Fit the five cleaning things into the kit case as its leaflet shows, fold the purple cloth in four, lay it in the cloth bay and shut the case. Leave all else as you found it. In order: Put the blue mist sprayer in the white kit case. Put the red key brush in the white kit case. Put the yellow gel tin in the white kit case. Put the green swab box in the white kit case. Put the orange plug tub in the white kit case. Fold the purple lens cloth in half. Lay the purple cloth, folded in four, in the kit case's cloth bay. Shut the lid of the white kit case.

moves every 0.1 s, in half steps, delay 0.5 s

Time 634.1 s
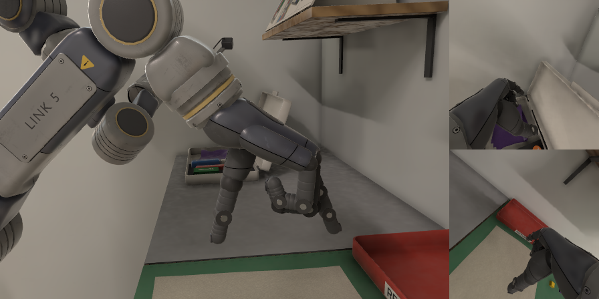C513 R510542337500600500600500506072t515488623i515606624m506544574r490540566l479539560e427542339 L507531511557581509506506400052t515499625i515408626m507456574r490459566l479461559e451529417

L548502494498500488500e510488491
L538514498500500494500e507494499
L526516500
L513510501
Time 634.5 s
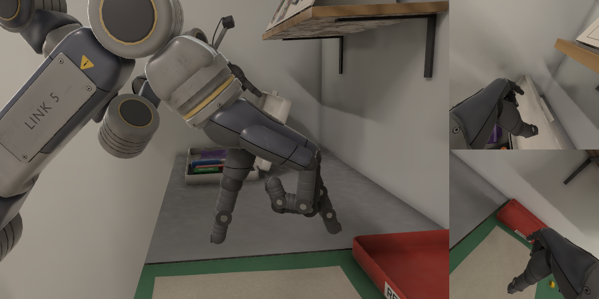C513 R510542337500600500600499506072t515488623i515606624m506544574r490540566l479539560e427542339 L521517505577564506506501400052t515499625i515408626m507456574r490459566l479461559e454525414

hold
hold
Lt500498500i500503500
Lt500497500i500504500
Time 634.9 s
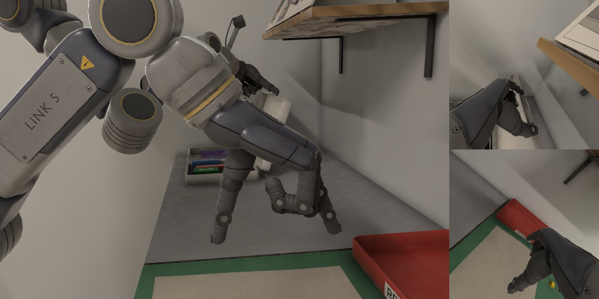C513 R510542337500600500600500506072t515488623i515606624m506544574r490540566l479539560e427542339 L531518504582557505506500400052t515499625i515408626m507456574r490459566l479461559e457523412

hold
Lt500497500i500504500
Lt500497500i500504500
hold
Lt500497500i500504500
Li500504500
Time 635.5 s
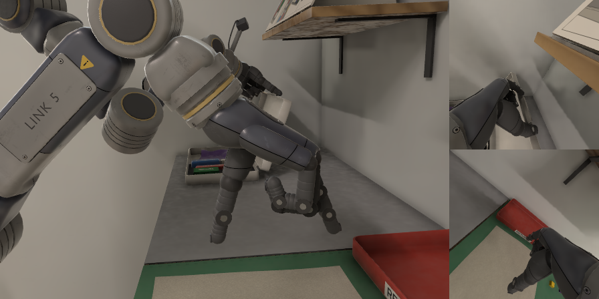C513 R510542337501600500600499506072t515488623i515606624m506544574r490540566l479539560e427542340 L532519504582557505506500400050t515498625i516410626m507456574r490459566l479461559e457522412

Lt500497500i500504500
Li500504500
Lt500497500i500499500
hold
Lt500497500
Lt500499500i500503500
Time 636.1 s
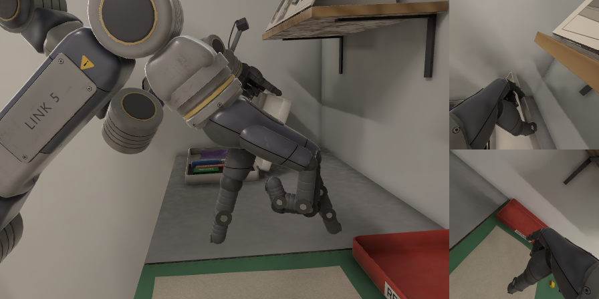C513 R510542337500600500600499506072t515488623i515606624m506544574r490540566l479539560e427542340 L532519504582557505506500400041t515493625i516417626m507456574r490459566l479461559e457522412

Lt500492499i500511499m500500498r500500498l500500499
Lt501486499i501517498m500500497r500500497l500500497
Lt501484499i501517498m500500497l501500497
Lt501482498i502519498m500500497r500500497
Lm500500497r500500497l501499498
Lm500500497l500500498
Li501519497m500500497r500500497l500500498
L496496498m500500497l500500498
L486494498499500502500m500500497r500499497l500499498
L471490497498500504500
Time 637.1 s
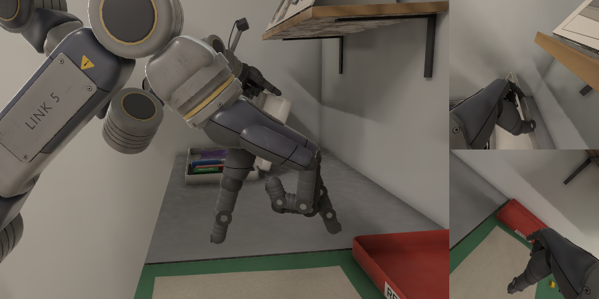C513 R510542337500600500600500506072t515488623i515606624m506544574r490540566l479539560e427542340 L532519504582557505506500400036t515489625i515419625m507456571r490460563l479461556e457522412

L452484495499500508500m500500497l500499498
L432482496499500513500m500499498r499499498
L414486493499502517500
L404492493499502519500
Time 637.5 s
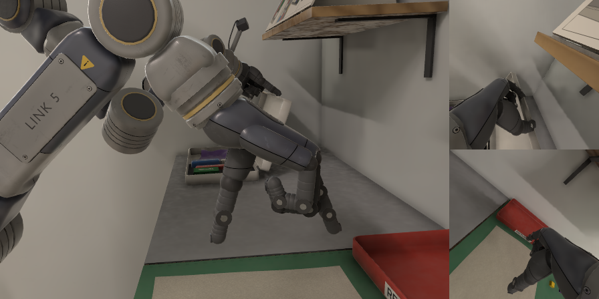C513 R510542337500600500600500506072t515488623i515606624m506544574r490540566l479539560e427542340 L532519504582557506506500400036t515489625i515419626m507456567r491460559l479461554e457522412

L401506494498500521500t499483498m500499499r500498499l500499499
L404518493498500521500
L405530493498500521500e469522502
L410540493498500521500
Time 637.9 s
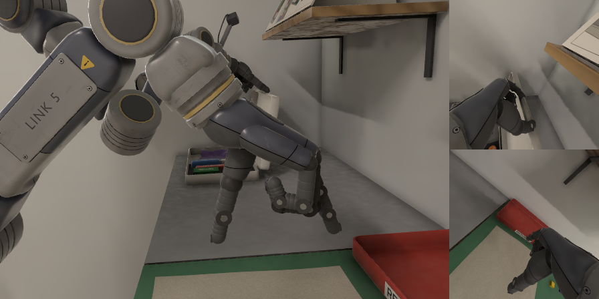C513 R510542337500600500600500506072t515488623i515606624m506544574r490540566l479539560e427542340 L522516504578562505507500400036t515489625i515419626m507456564r490459557l479459552e456523412

L416552493498500521500
L422562494498500521500
L431570493499500519500
L442576493499500519500e405532495
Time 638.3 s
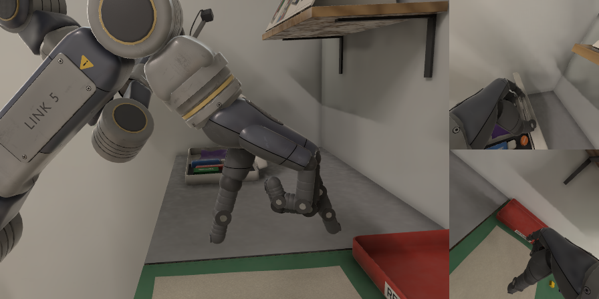C513 R510542337500600500600499506072t515488623i515606624m506544574r490540566l479539560e427542340 L501517503569573505506500400037t516488625i515419626m507455563r490457556l478458551e451527413

L457570495499502517500e429516488
L469560496498500514500
L477552497499500513500
L482550497500500511500
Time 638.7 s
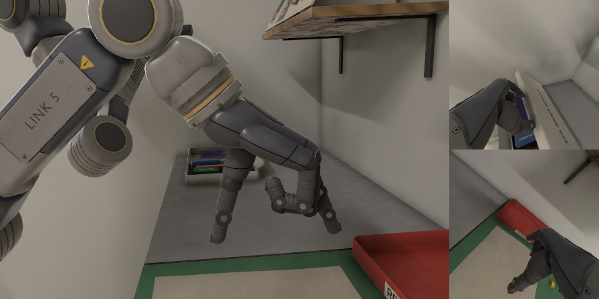C513 R510542337500600500600500506072t515488623i515606624m506544574r490540566l479539560e427542340 L482528501557582504507500400037t515488624i515419625m507454563r490457555l478458550e439535414

L486550497498500510500
L488548497498500510500
L491538496499500508500
L494528498500500504500
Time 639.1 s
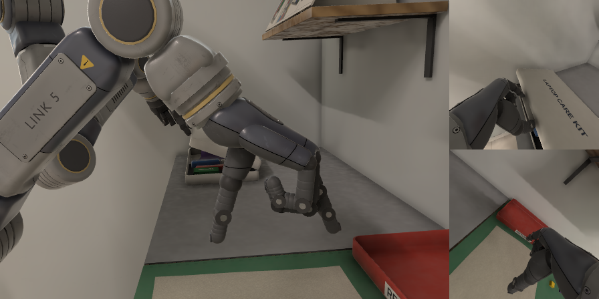C513 R510542338500600500600500506072t515488623i515606624m506544574r490540566l479539560e428542340 L472542501547588503506500400036t514488624i515419625m507454563r490457555l478458550e423539411

L497514497
L497504497
hold
hold
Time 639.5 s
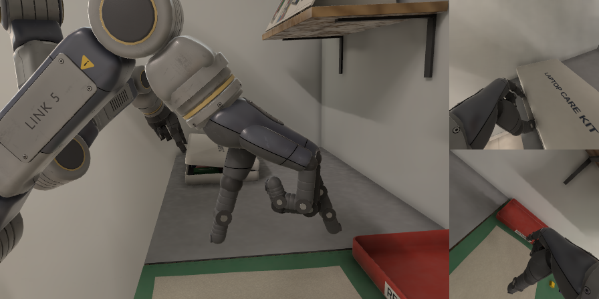C513 R510542337500600500600500506072t515488623i515606624m506544574r490540566l479539560e428542340 L468553501540592502506500400036t514488624i515419625m507454563r490457555l478458550e423537405

Lt501487499i501514499
L498498499t500496500i500505500
Lt500501500i500499500
Lt500502500i500498500
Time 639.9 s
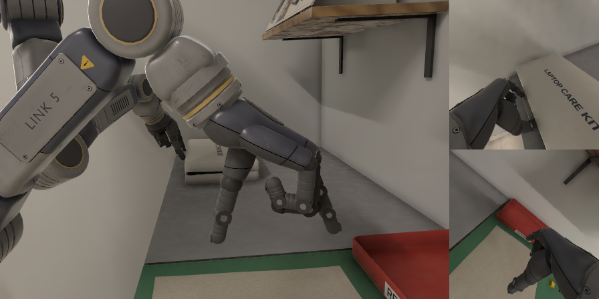C513 R510542337500600500600499506072t515488623i515606624m506544574r490540566l479539560e428542340 L468557500538592503506500400036t515488624i515419625m507454563r490457555l478458550e424536403

L498498499t500503500i500497500
Lt500504500i500496500
Lm500501505r500502504l500501503
Lm500501506
Lm500500506r500502507l501502506
L498498499m500500506r500501504l501501503
L500496500499500502500m500501505l500500502
L500486500500500506500m500501504r500500502l501501503e492510520
L500478500500500511500m500501503e491514531
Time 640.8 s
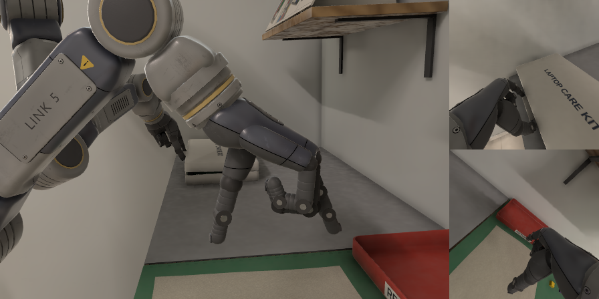C513 R510542337500600500600499506072t515488623i515606624m506544574r490540566l479539560e428542340 L468557500538593502506500400044t515493625i515413626m507455563r490457556l478459551e424536403

L509472499499500517500r500500502l501501503e507514542
L519470501498500521500r500500502e533508542
L527480503498500521500e542500535
L536494502499500517500t500498500i500502500r500501501e544494520
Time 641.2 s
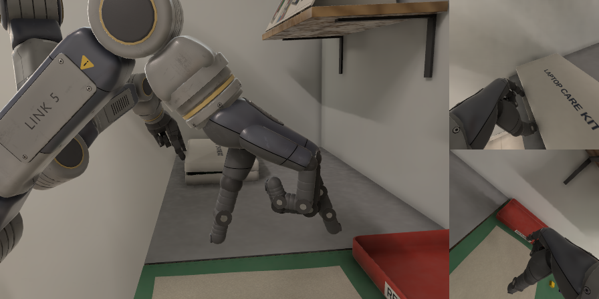C513 R510542337500600500600499506072t515488623i515606624m506544574r490540566l479539560e428542340 L468557500537593502506500400045t515494625i515413626m507456572r490459562l478460556e424536404

L528506501500500511500t501494500i501506500m500500498r500500499l500499499e527494507
L513510499t501500500i500499500m499500500r500500501l500500501
L503512499i500498500r500500501l500500501
L498514499t500503500m500500501l500500501
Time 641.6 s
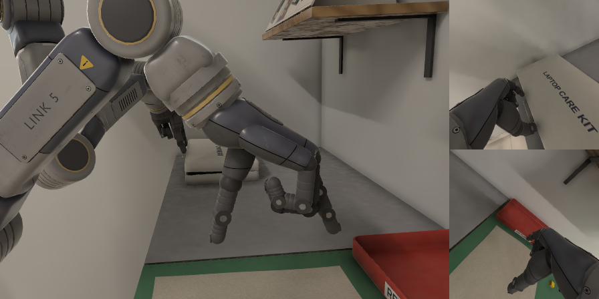C513 R510542337501600500600499506072t515488623i515606624m506544574r490540566l479539560e428542340 L469552500526597501506500400044t515494625i515413626m507457574r490459565l479461559e426538411

L498518499t500504500i500498500
L501520498t499504500
L501520498
Lt499505500
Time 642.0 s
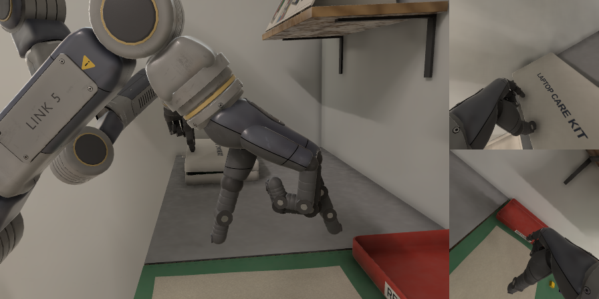C513 R510542337500600500600500506072t515488623i515606624m506544574r490540566l479539560e428542340 L475552501517599501507500400039t515491625i515416626m506457573r490459565l479461559e431538414

Lt499506500
hold
Lt499507499i500498499
hold
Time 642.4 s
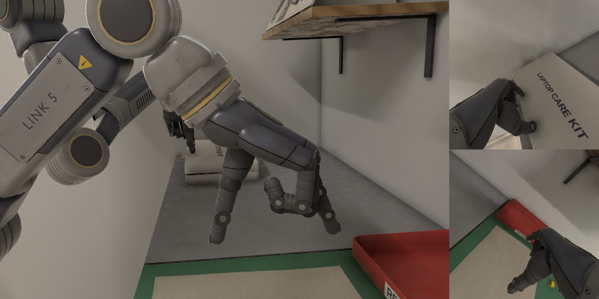C513 R510542337501600500600499506072t515488623i515606624m506544574r490540566l479539560e427542340 L474553501518598501507500400041t516491624i515413626m506457574r490460566l479461560e430538414

Lt498508499i499498499
L501500498
L500484500t499506500
L493458495501500498500t500500501i500500501
L487438488502500496500t501496501i501501501
L482430482501500492500i501502501
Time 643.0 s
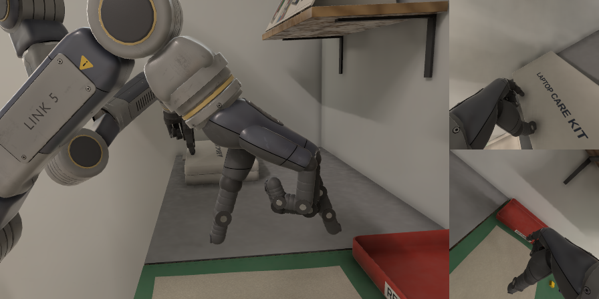C513 R510542337501600500600499506072t515488623i515606624m506544574r490540566l479539560e428542340 L474554501518598501507500400042t515492624i515412625m506457574r490460566l479461560e430538414

L477432477501500492500t501496500
L482446480500500494500i500501500
L488464487500500496500
L494482493
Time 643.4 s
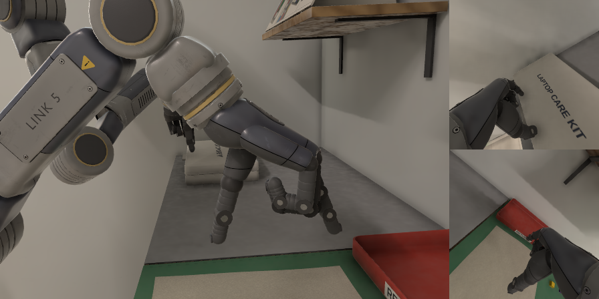C513 R510542337500600500600500506072t515488623i515606624m506544574r490540566l479539560e428542340 L474550500518598501506499400050t514499624i514411625m506457574r490460566l479461560e432537414

L494494498
hold
hold
hold
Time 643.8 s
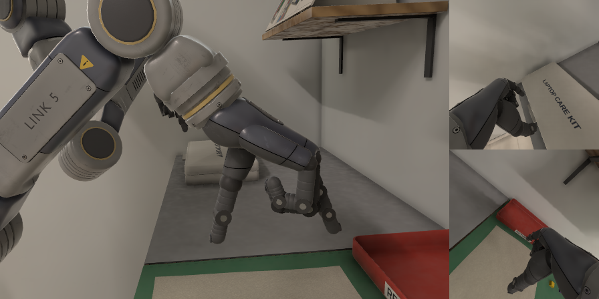C513 R510542337501600500600499506072t515488623i515606624m506544574r490540566l479539560e428542340 L471536496523597502507500400044t515494624i515413626m506457574r490460566l479461560e437535413

hold
hold
hold
hold
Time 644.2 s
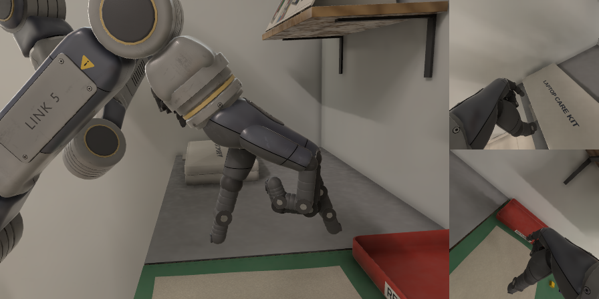C513 R510542337500600500600499506072t515488623i515606624m506544574r490540566l479539560e428542340 L470534495524597501507500400044t515493624i515413626m506457574r490460566l479461560e438534413

hold
L498500499501500498500
hold
hold
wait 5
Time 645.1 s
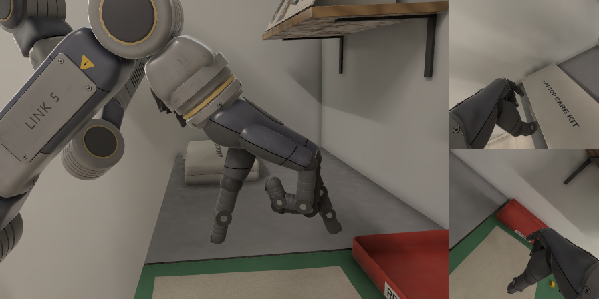C513 R510542337500600500600499506072t515488623i515606624m506544574r490540566l479539560e428542340 L470534495524597502507500400044t515493624i515413626m506457574r490460566l479461560e438535413

hold
hold
hold
hold
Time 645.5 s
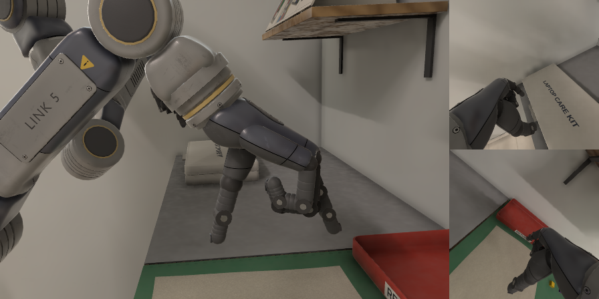C513 R510542337500600500600499506072t515488623i515606624m506544574r490540566l479539560e428542340 L470534495524597502507500400044t515493624i515413626m506457574r490460566l479461560e438535413

done
